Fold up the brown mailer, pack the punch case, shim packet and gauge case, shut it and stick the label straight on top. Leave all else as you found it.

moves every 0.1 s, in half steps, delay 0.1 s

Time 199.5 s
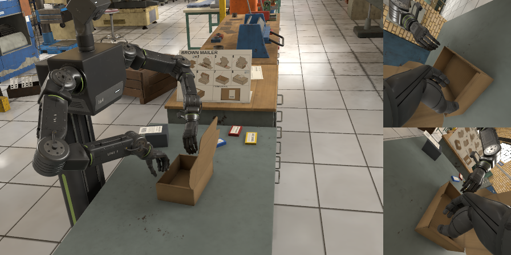C525 R457690563516599494544499590025t512520605i518558605m503558605r489558602l477560592e387629497 L490692610524597490541499591045t512489605i517432605m503432605r489432602l477430592e477628705

R507496481497496495500
R501498496 L498500500
hold
hold
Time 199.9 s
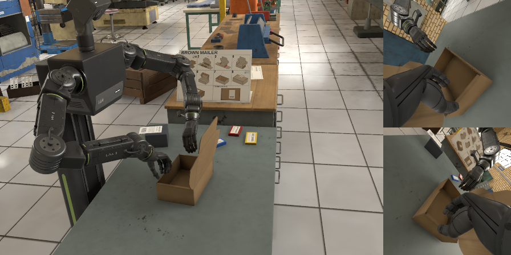C525 R459689558520598493541499591025t512520605i518558605m503558605r489558602l477560592e386627496 L490691610523597490541500591045t512489605i517432605m503432605r489432602l477430592e477627705

hold
hold
R496500501
R494500501
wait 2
R498500502
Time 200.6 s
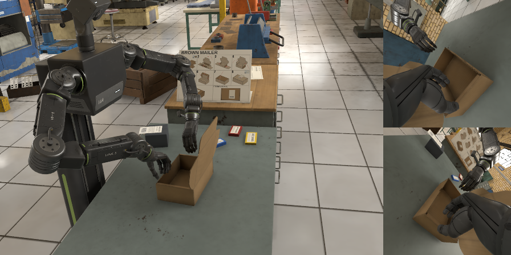C525 R458689558520598492541499591025t512520605i518558605m503558605r489558602l477560592e385627496 L489691610523597490541500591045t512489605i517432605m503432605r489432602l477430592e477627705

hold
hold
R491490480500506502500 L510498524499484504500t500504500i500495500m500496500r500495500l500495500
R485480459500510502500 L522498548501468508500t500510500i500490500m500490500r500489500l500491499
R477470431500514502500 L533498577500458510500t500514500i500486500m500486500r500486500l500489497
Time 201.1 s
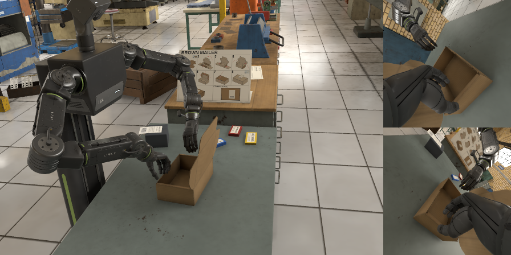C525 R458688556519598492542499591025t512520605i518558605m503558605r489558602l477560592e385626495 L491691612522597491536500593049t512491605i517430605m503430605r489430602l477427592e477627705

R470464416500516502500 L540498596498456510500l500492497
R468462403502516502500 L546500607498456512500
R466464401502516502500 L550500610498456512500
R468472401502516502500 L552504610500454512500r500499500
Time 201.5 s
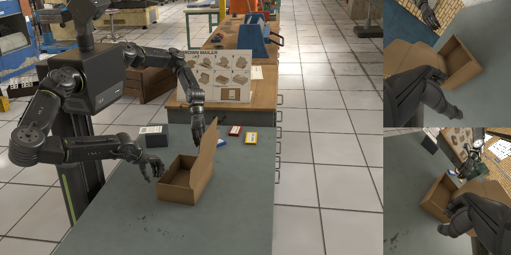C525 R453682541517598491551499586025t512520605i518558605m503558605r489558602l477560592e374618492 L498691629517599496510503599074t512504605i517418605m503418605r489418602l477417589e470621716

R470482403499516504500 L550510610500454510500
R472490414499516504500 L550518610500454510500
R476494429500514502500 L548526608500456510500
R485496455500510502500 L545532601500456512500
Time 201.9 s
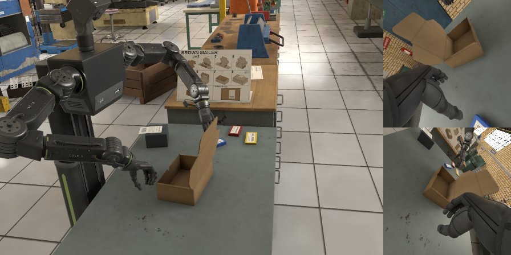C525 R448679524514598490559500581025t512520605i518558605m503558605r489558602l477560592e363610492 L507693649510599499481503598074t512504605i517418605m503417605r489417602l477417588e463615724

R492498478 L541534592500456512500
L534532575500454510500
R498500500 L527526557500458510500
L515514533499470506500
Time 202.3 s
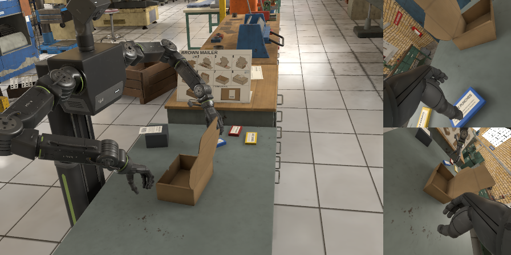C525 R446678520513599489561500579025t512520605i518558605m503558605r489558602l477560592e360608492 L514699664503600500455501589074t512504605i517418605m503417605r489417602l477417588e460613727

L505506517
hold
hold
hold
L498530500
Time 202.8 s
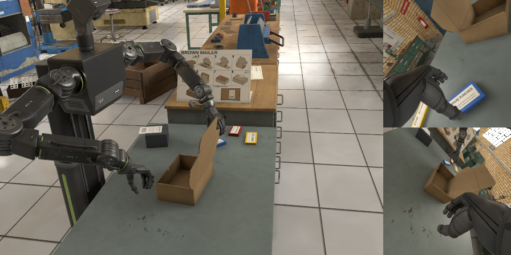C525 R446678520513599489561500579025t512520605i518558605m503558605r489558602l477560592e360608492 L515701667500600500447500585074t512504605i517418605m503417605r489417602l477417588e460613727

L498560500
L498578502e521542475
L500574502
L500560502
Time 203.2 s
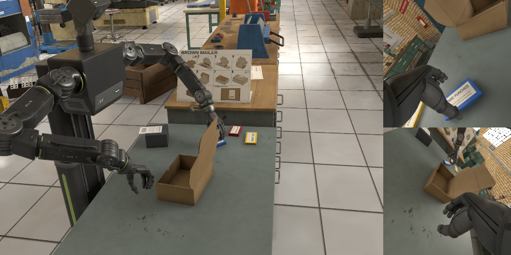C525 R446678520513599489561500579025t512520605i518558605m503558605r489558602l477560592e360608492 L515711667500600500447500585074t512504605i517418605m503417605r489417602l477417588e463619724

L498542502
L498524502
hold
hold
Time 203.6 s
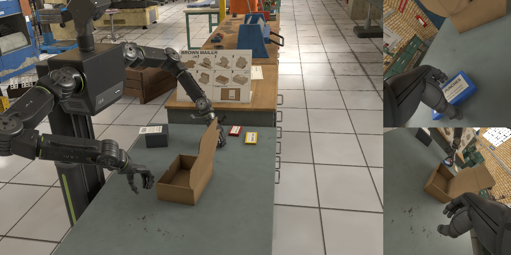C525 R446678520513599489561500579025t512520605i518558605m503558605r489558602l477560592e360608492 L515718667500600500447500585074t512504605i517418605m503417605r489417602l477417588e463623722

L498500500
hold
Lt501498500i500502500m500502500r500502500l500502501
Lt501495500i500505500m500505500r500504500l500504502
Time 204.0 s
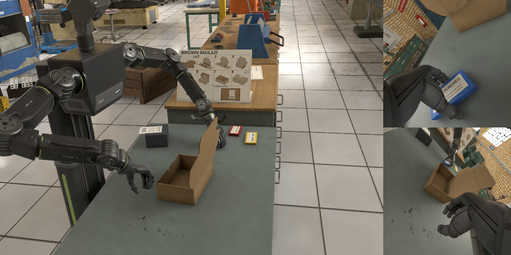C525 R446678520513599489561500579025t512520605i518558605m503558605r489558602l477560592e360608492 L515718667501600500447500585074t512504605i517418605m503417605r489417602l477417588e463623722

Lr500504500
Lt500496500i500504500m500505500r500504500l500504502
Lt500496500i500504500m500505500r500504500l500504502
Lt500496500i500504500m500505500r500504500l500504501
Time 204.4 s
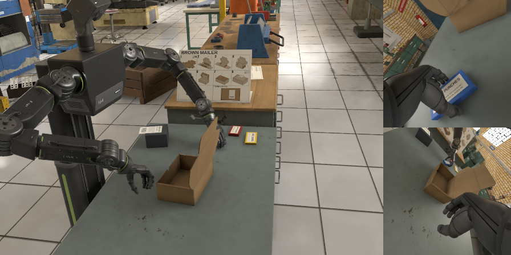C525 R446678520513599489561500579025t512520605i518558605m503558605r489558602l477560592e360608492 L515718667501600500447500585062t513498605i517424605m503424605r489423602l477422591e463623722

Lt500496500i500504500m500505500r500505500l500505501
Lt500496500i500504500m500505500r500505500l500505500
Lt500496500i500504500m500505500r500505500l499502499
Lt500496500i500505500m500505500r500505500
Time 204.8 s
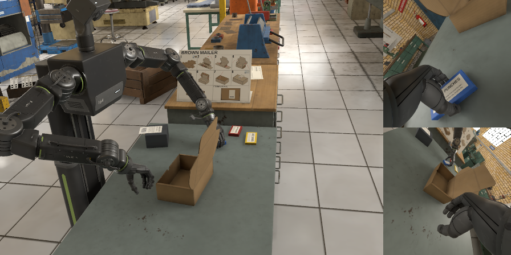C525 R446678520513599489561500579025t512520605i518558605m503558605r489558602l477560592e360608492 L515718667501600500447500585053t513494605i517428605m503429605r489428602l478431593e463623722

Lt500496500i500505500m500505500r500505500
Lt500501500i500505500m500505500r500505500l500502499
Li500505500m500500499r500505500l500506500
Lt500492499i500503499m500502499r500505500
Lt501482498i500505499m500502499l500504500
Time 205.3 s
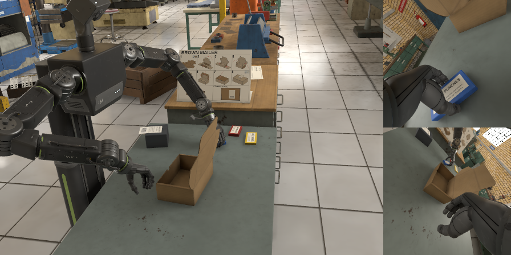C525 R446678520513599489561500579025t512520605i518558605m503558605r489558602l477560592e360608492 L515718667501600500447500585048t513495605i517434606m503434605r489435602l477434591e463623722

Lt501475496i500508499m500506499r500503499
L498496502t501477497
L498480502t500477497i500512499m500508499l500502500
L498460500i500512498
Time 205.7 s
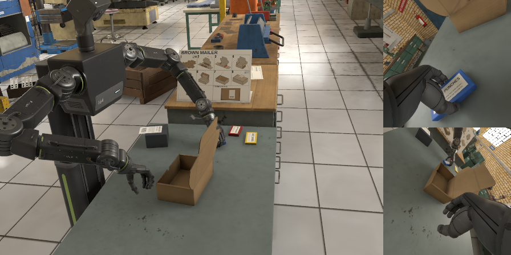C525 R446678520513599489561500579025t512520605i518558605m503558605r489558602l477560592e360608492 L515718667501600500447500585045t514491604i517433605m503433605r489434602l477436591e463623722

L500432500t499478496
L497410495500502500500t499477496
L488400476500512500500
L478400452500524500500
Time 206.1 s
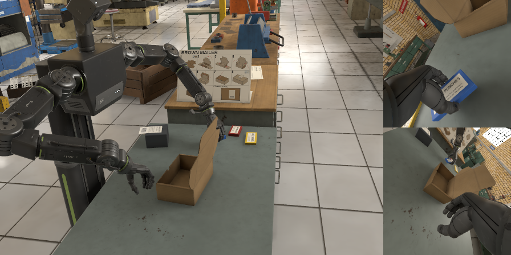C525 R446678520513599489561500579025t512520605i518558605m503558605r489558602l477560592e360608492 L516708667501600500447500585045t514491605i517434605m503434605r489434602l477438591e462617725

L467418421500534502500
L458440401500538502500
L453462386500538500500
L451478382500538500500
